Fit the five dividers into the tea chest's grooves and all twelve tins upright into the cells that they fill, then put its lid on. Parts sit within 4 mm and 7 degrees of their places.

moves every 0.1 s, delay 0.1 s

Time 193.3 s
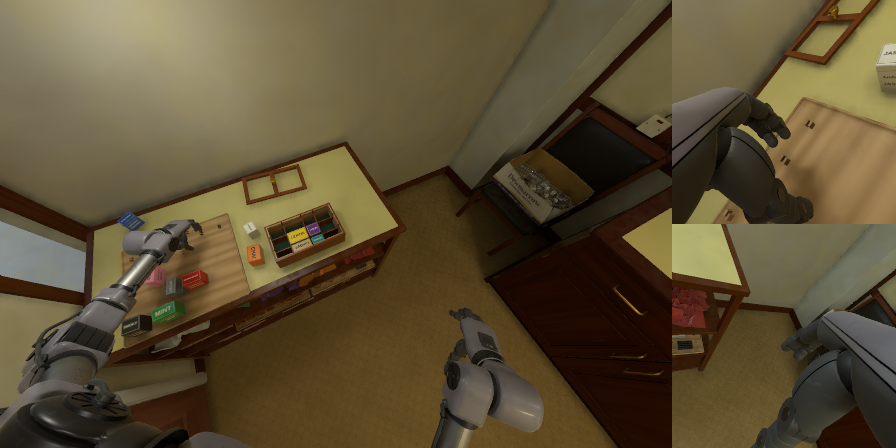C562 R584675258500600500534500594096t515488623i526605624m505606625r484606622l460602603e540657171 L363710345500600500499500400066t515494624i524413625m505412625r489460566l473463559e379629248

B493495524
B488492540
B484489553
B481486563
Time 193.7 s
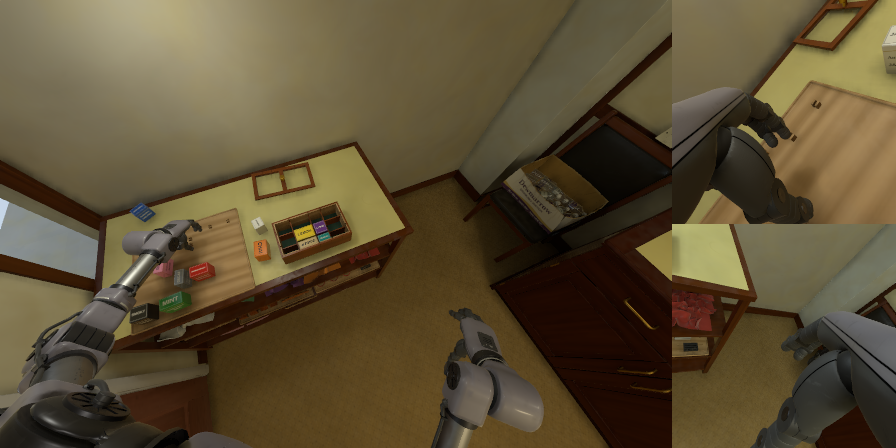C562 R578670256500600500532500595096t515488623i526605624m505606625r484606622l460602603e535653167 L356705339500600500501500400066t515494624i524413625m505412625r489460566l473463559e373624243

B480485568
B481486567
B482486564
B484489553
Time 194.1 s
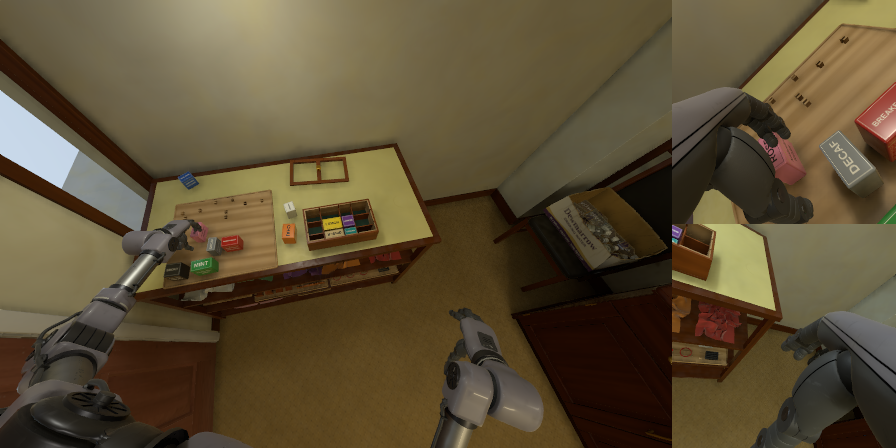C562 R581670260500600500530500596096t515488623i526605624m505606625r484606622l460602603e541653171 L357705338500600500503500400066t515494624i524413625m505412625r489460566l473463559e377624242

B488492540
B493495524
hold
hold
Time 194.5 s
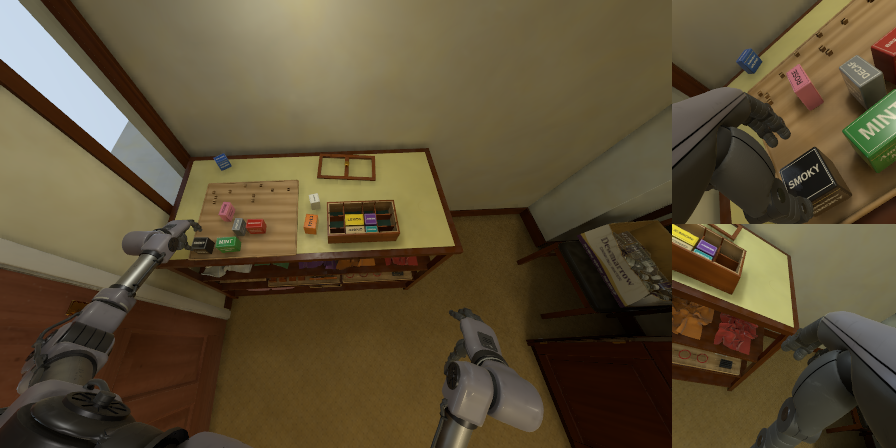C562 R580671254500600500533500594096t515488623i526605624m505606625r484606622l460602603e537653166 L359706340500600500499500400066t515494624i524413625m505412625r489460566l473463559e376625243

hold
hold
hold
L500505500
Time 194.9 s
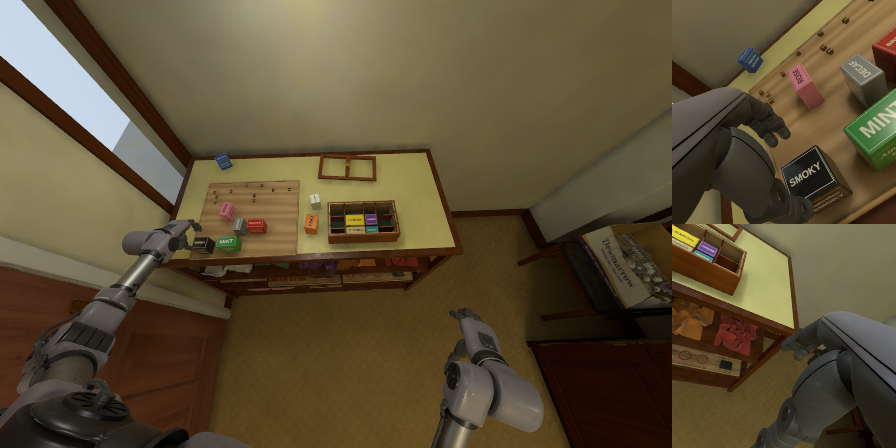C562 R581671253500600500534500594096t515488623i526605624m505606625r484606622l460602603e536654166 L360706341500600500499500400066t515494624i524413625m505412625r489460566l473463559e376625245

L500510501
L501515501
L501519500t500497500i500501500m500502500
L500517500t500494500i500505500m500505500
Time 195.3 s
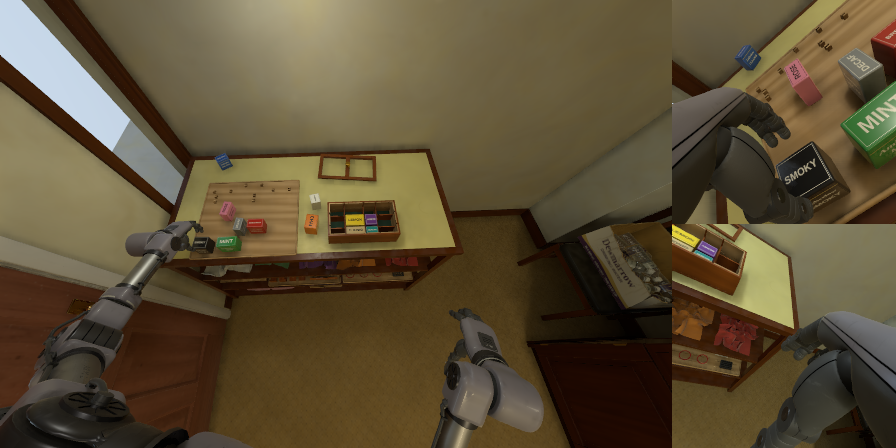C562 R580671253500600500534500594096t515488623i526605624m505606625r484606622l460602603e536654166 L360711342500600500499500400066t515494624i524413625m505412625r489460566l473463559e381629247

L500513500
L500508500t500495500i500505500m500505500
L500505500t500495500i500505500m500505500
L500502500i500505500m500505500
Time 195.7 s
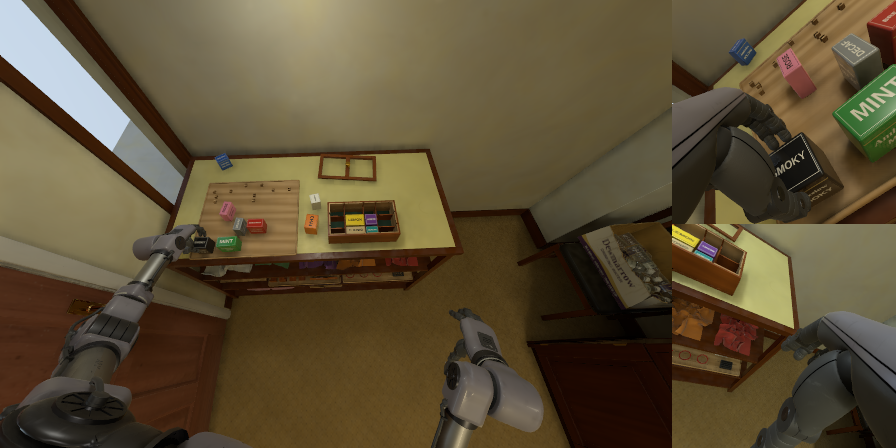C562 R580671253500600500534500594096t515488623i526605624m505606625r484606622l460602603e536654166 L361716342500600500499500400056t515488624i524418625m505417625r489460566l473463559e383631250

Lt500496500i500505500m500505500
Lt500497500i500501500m500501500
Lt500490499i500503499m500503499r500499498l500500498
Lt501483498i500506499m500506498r500500497
Lt501482497i499508499m500508498l500500497
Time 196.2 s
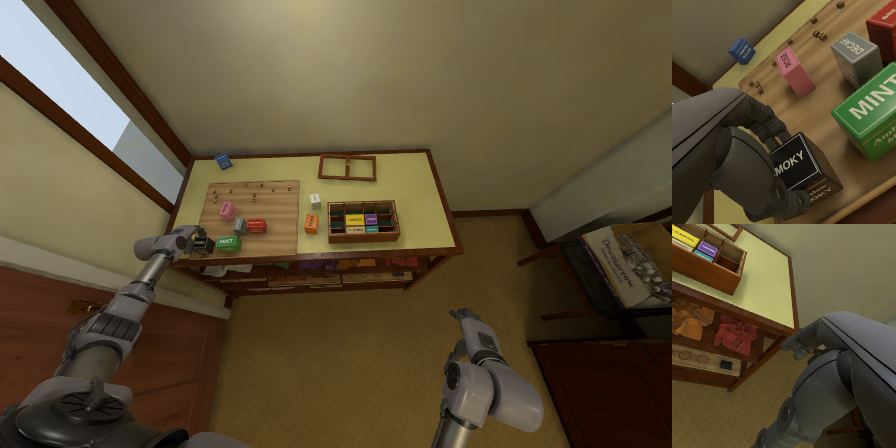C562 R581671253500600500534500594096t515488623i526605624m505606625r484606622l460602603e536654166 L360717342500600500499500400050t515486624i523421625m505421625r489460565l473462558e384631250

Lt501482497i499510499m500509498r500500497
L500500500m500510498r500500497l500500498
Ll500500498
Lr500500497l500500498
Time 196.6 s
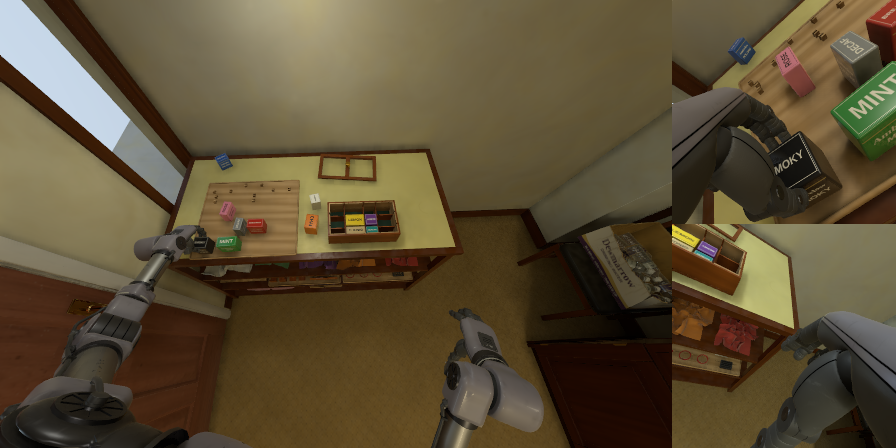C562 R581671253500600500534500594096t515488623i526605624m505606625r484606622l460602603e536654166 L361717342500600500499500400049t515485624i523421625m505421625r489460561l473462555e384631250

hold
Lm500509498r500499497l500499498
hold
hold
L500490501t502482497r500499499l500499498
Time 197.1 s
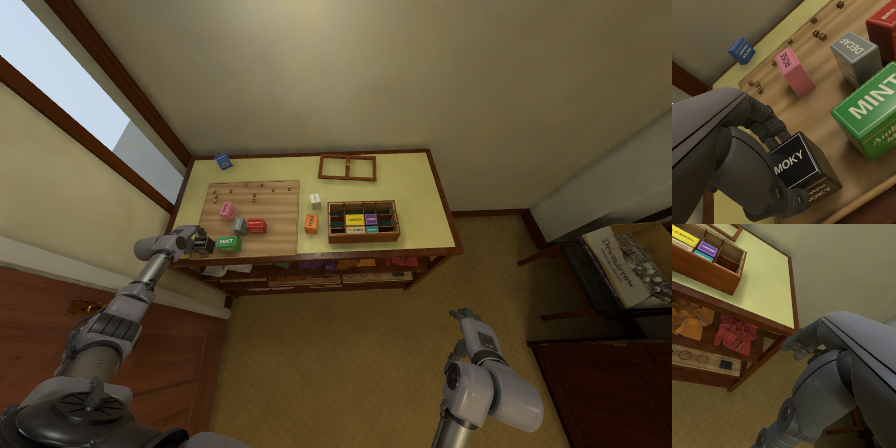C562 R581671253500600500534500594096t515488623i526605624m505606625r484606622l460602603e536654166 L361717342500600500499500400049t515485624i523421625m505421625r488459557l473462553e384631250

L501478501
L501464500
L507455500500499500500r500499499l500499499
L523457503
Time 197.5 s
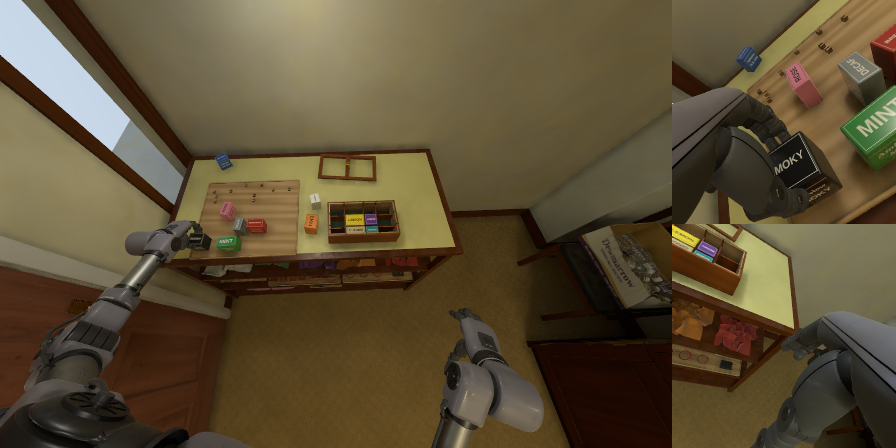C562 R580671253500600500534500594096t515488623i526605624m505606625r484606622l460602603e536654166 L362702342499600500499500400049t515485624i523421625m505421625r488458557l472461551e374623243

L541464505500498499500
L554475507500497499500
L558488507500497499500
L562493509500497499500
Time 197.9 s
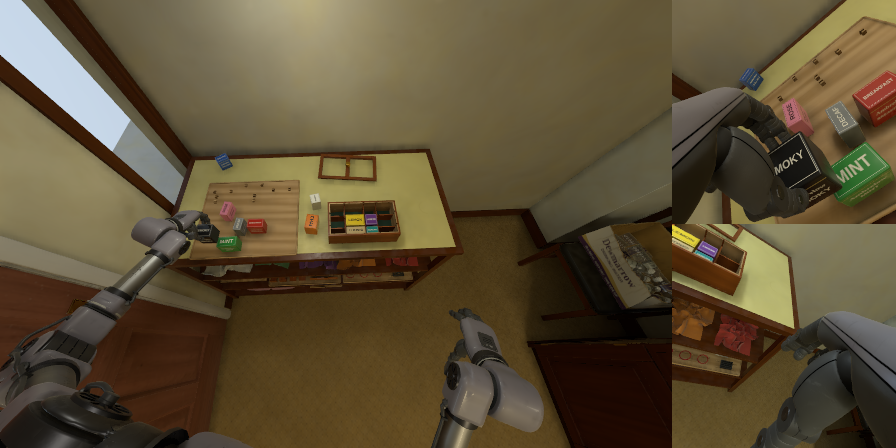C562 R580671253500600500534500594096t515488623i526605624m505606625r484606622l460602603e536654166 L383691344500600500503500400049t515485624i523421625m505421625r488457556l472460551e375625240

L562495509500497500500
L561497509500497500500
L561499508500498500500
L562500508500498500500
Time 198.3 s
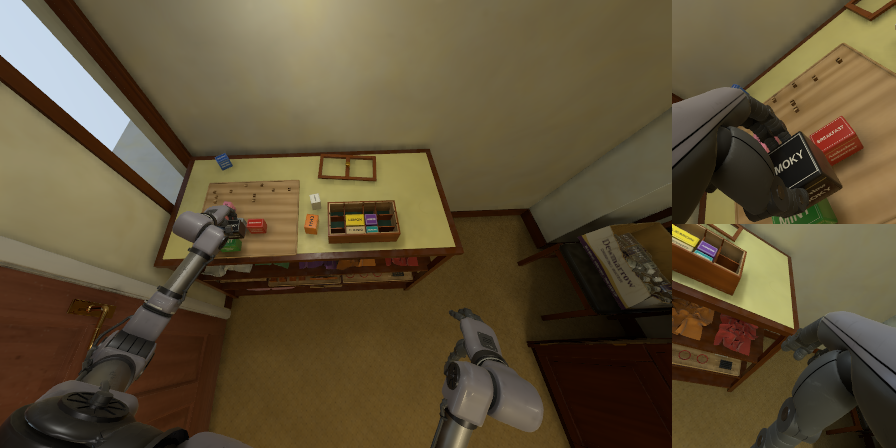C562 R580671253500600500534500594096t515488623i526605624m505606625r484606622l460602603e536654166 L409690348500600500507500400049t515485624i523421625m505421625r488457556l472460551e396642243

L562501508500497500500
L561503508500497500500
L562504508500497500500
L560505508500497500500
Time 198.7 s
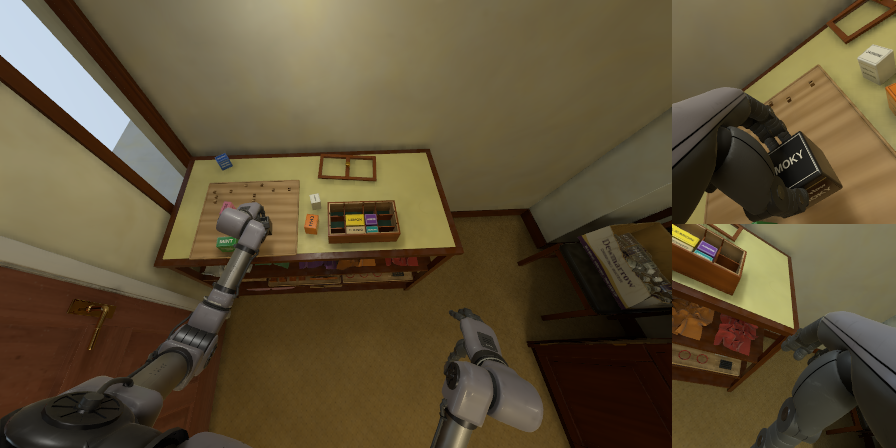C562 R581671253500600500534500594096t515488623i526605624m505606625r484606622l460602603e536654166 L436691351500600500512500401049t515485624i523421625m505421625r488457556l472460551e425651247

L557506507500497500500
L550506506500498500500
L540505505500498500500
L526505504
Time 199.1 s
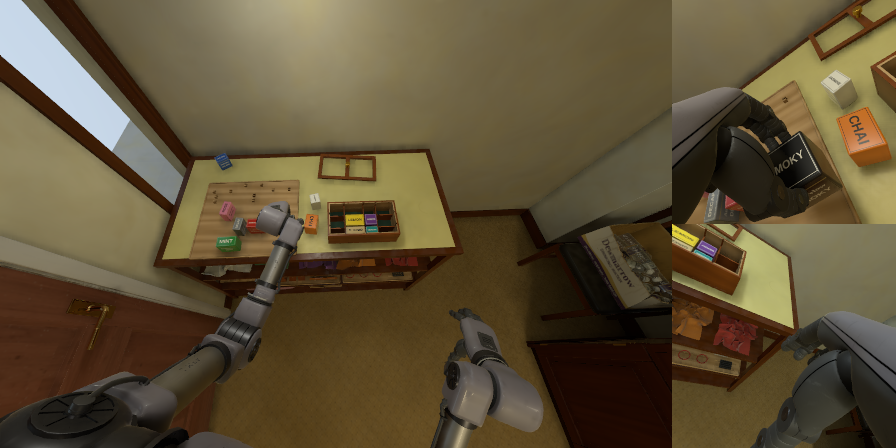C562 R581671253500600500534500594096t515488623i526605624m505606625r484606622l460602603e536654166 L458693354500600500516500401049t515485624i523421625m505421625r488457556l472460550e446651250

L516505502
L507503501
hold
hold
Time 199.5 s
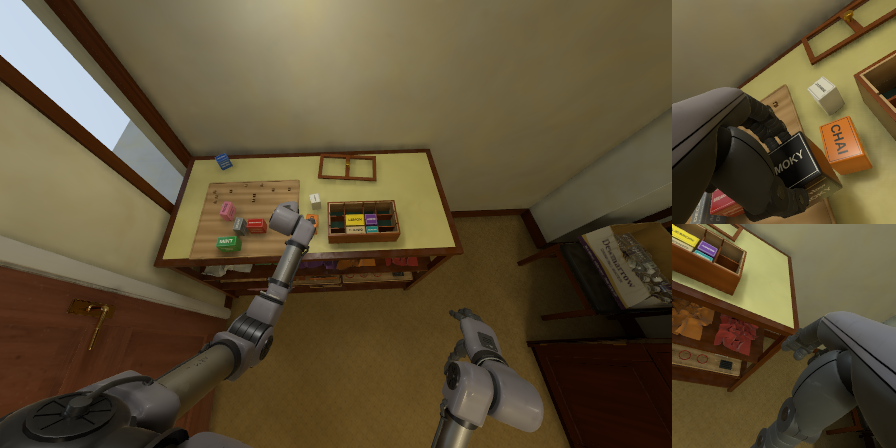C562 R581671253500600500534500594096t515488623i526605624m505606625r484606622l460602603e536654166 L462695355500600500516500401049t515485624i523421625m505421625r488457556l472460550e450650251

L500500500
B501499499
B508494492
B519485480
B530476468
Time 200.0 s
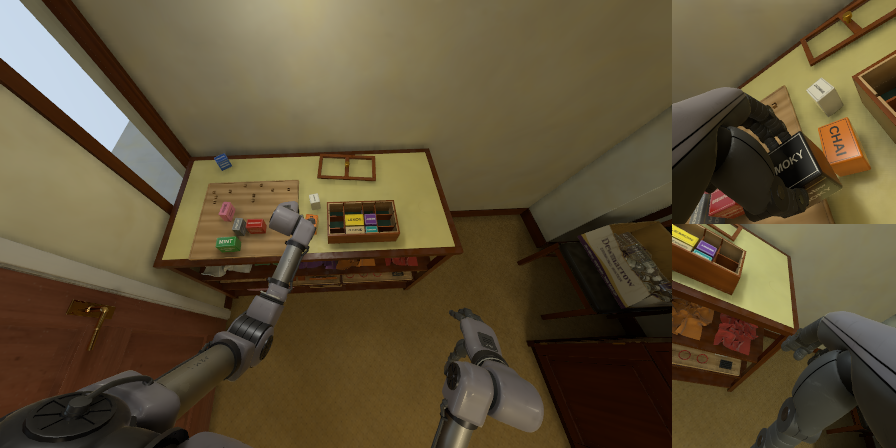C562 R581672253500600500534500594096t515488623i526605624m505606625r484606622l460602603e537653166 L463695355500600500516500401049t515485624i523421625m505421625r488457556l472460551e451650251

B536471463
B533474466
B524481475
B512491487
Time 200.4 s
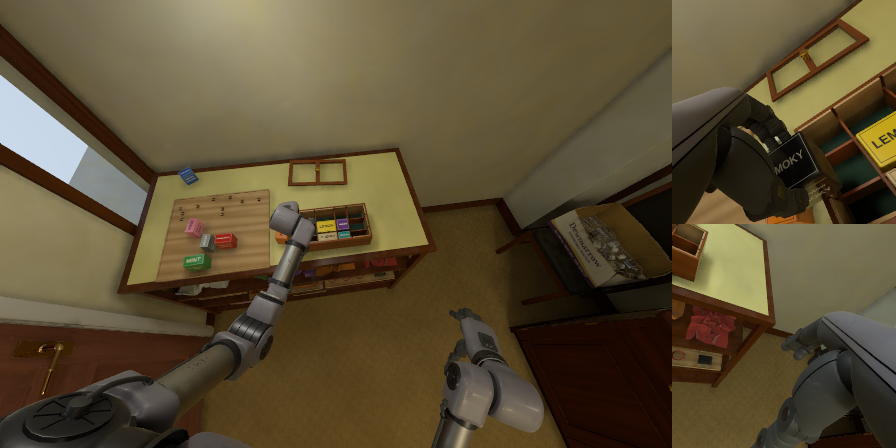C562 R585672256500600500534500594096t515488623i526605624m505606625r484606622l460602603e541654168 L467696357500600500517500401049t515485624i523421625m505421625r488457556l472460550e454651253

hold
hold
hold
hold
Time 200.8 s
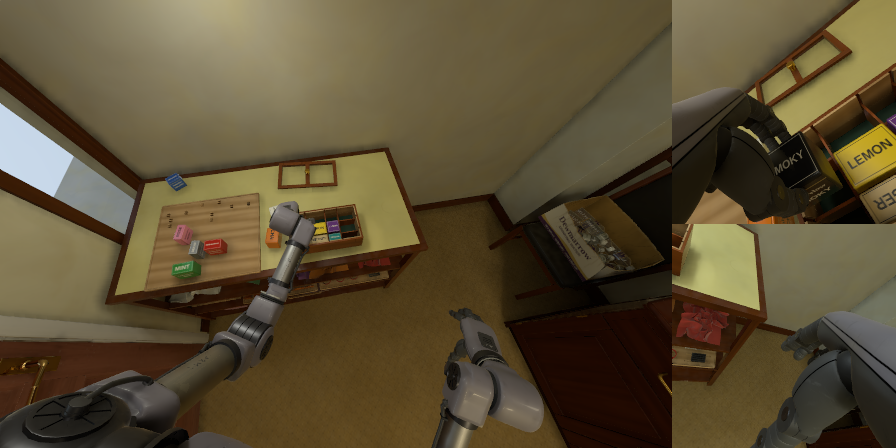C563 R580673252500600500534500594096t515488623i526605624m505606625r484606622l460602603e536655165 L462696354500600500516500401049t515485624i523421625m505421625r488457556l472460550e450651250

hold
hold
L500504500
L500508500500501500500
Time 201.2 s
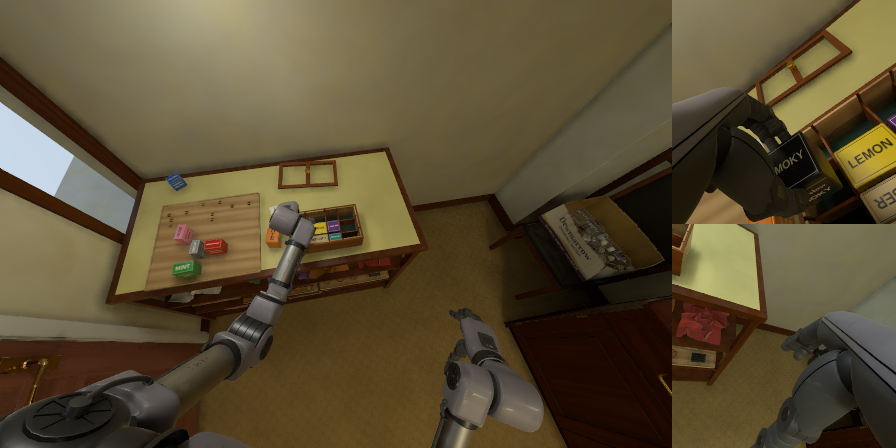C563 R580673253500600500534500594096t515488623i526605624m505606625r484606622l460602603e536655165 L462696354500600500516500401049t515485624i523421625m505421625r488457556l472460550e450651250

L500507499
L500505500
L500507500
L500510500
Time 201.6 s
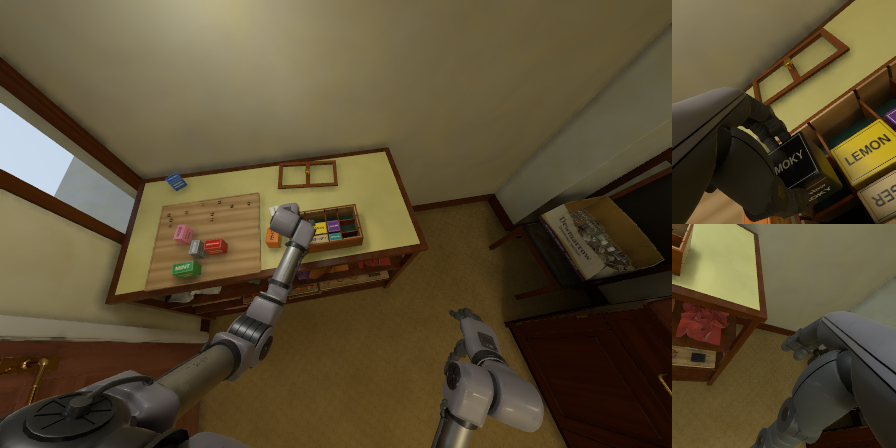C563 R580673253500600500534500594096t515488623i526605624m505606625r484606622l460602603e536655165 L462700354500600500515500401049t515485624i523421625m505421625r488457556l472460550e450652250

L500511500
L500511500
L500510500
L500509500
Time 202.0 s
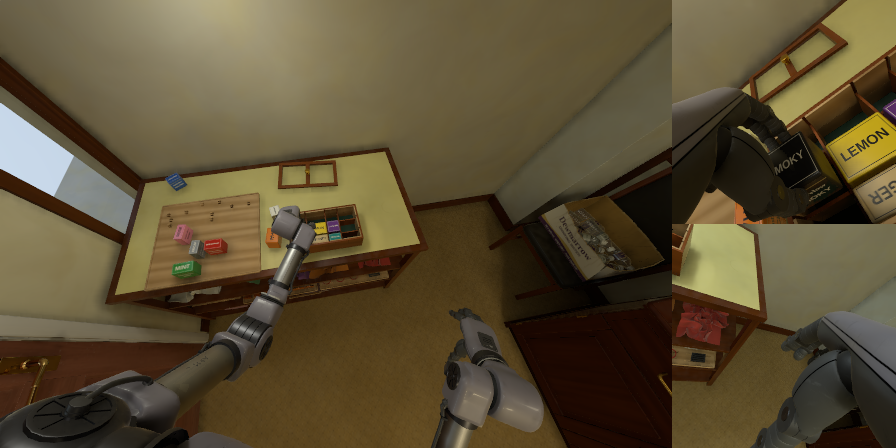C563 R580673253500600500534500594096t515488623i526605624m505606625r484606622l460602603e536655165 L462704354500600500515500401049t515485624i523421625m505421625r488457556l472460550e450652250

L500507500
L500505500
L500503500
hold
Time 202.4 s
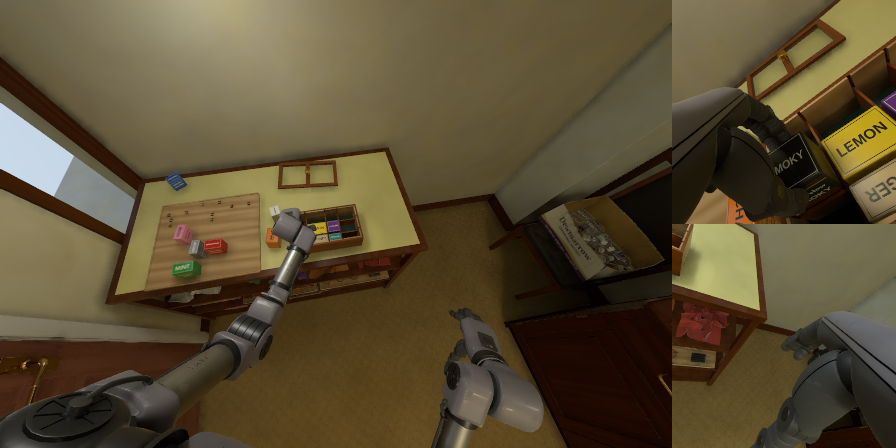C563 R580673253500600500534500594096t515488623i526605624m505606625r484606622l460602603e536655165 L462707354500600500515500401049t515485624i523421625m505421625r488457556l472460550e450652250

hold
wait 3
L499499500
hold
hold
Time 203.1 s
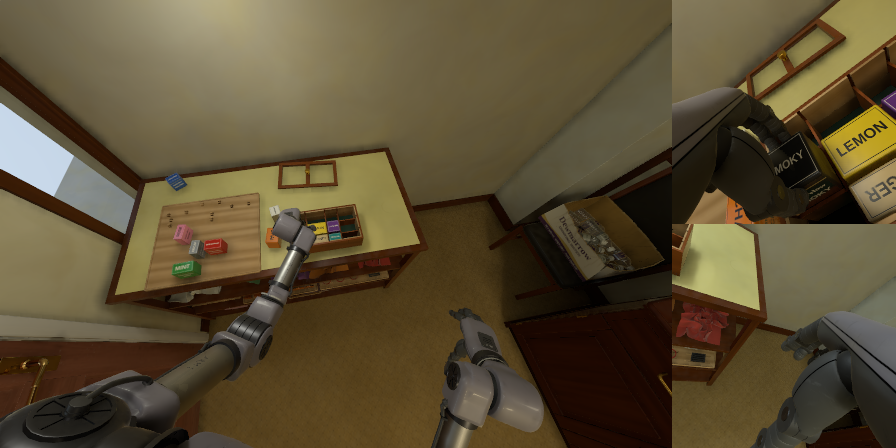C563 R580673253500600500534500594096t515488623i526605624m505606625r484606622l460602603e536655165 L462707354500600500515500401049t515485624i523421625m505421625r488457556l472460550e449652250

hold
L500505500
L500511500
L501516500
L501517500
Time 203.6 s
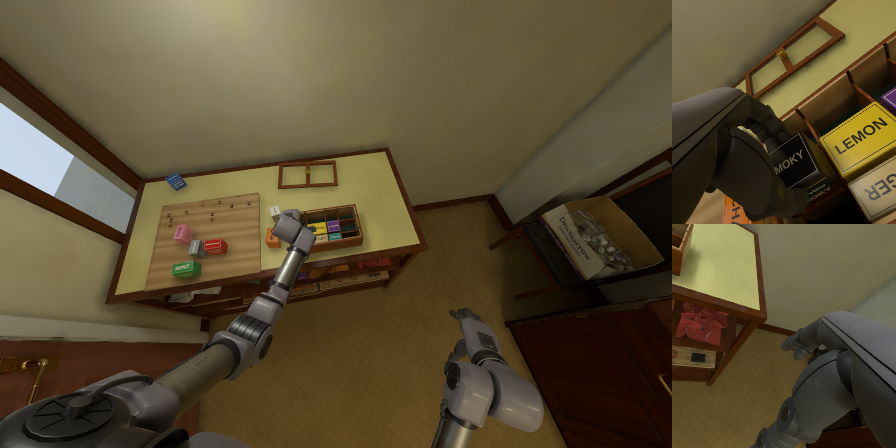C563 R580673252500600500534500594096t515488623i526605624m505606625r484606622l460602603e536655165 L462711354500600500515500401049t515485624i523421625m505421625r488457556l472460550e450651251

L500515500
L500513500t502487499i499507500m500507499
L500509500t501495500i500502500m500502500
L500505500t500501500i500499500m500499500
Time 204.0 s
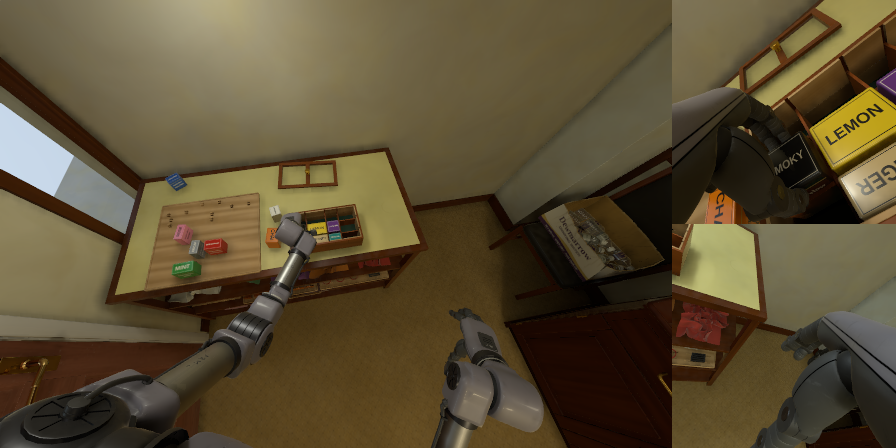C563 R580673253500600500534500594096t515488623i526605624m505606625r484606622l460602603e536655165 L462717354500600500515500401049t516485624i523421626m505421625r488457556l472460550e450651252

L500502500
Li500499500m500499500
Lt500501500i500499500m500499500
Lt500503500i500497500m500497500
Li500497500m500497500
Lt500503500r500500501l500500501
